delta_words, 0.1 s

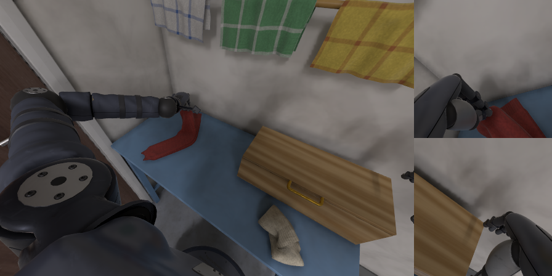R 470 353 140, 0 100 0, 57 0 82, 96, tips 15 -12 123, 21 106 124, 4 106 125, -13 107 122, -28 104 102. L -95 471 615, 8 91 40, -17 41 -90, 0, tips 11 -48 123, 20 -44 123, 4 -55 129, -12 -47 122, -28 -49 110. Base. Head 35 48. Camera 585, 0 74 67, 100 0 0

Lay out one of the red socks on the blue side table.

R right 0 L right 3 down 8 away 9 tipaway 4 cw 1 tipright 1t506488495i499507497m501514493r500500500l500500500 B500500500
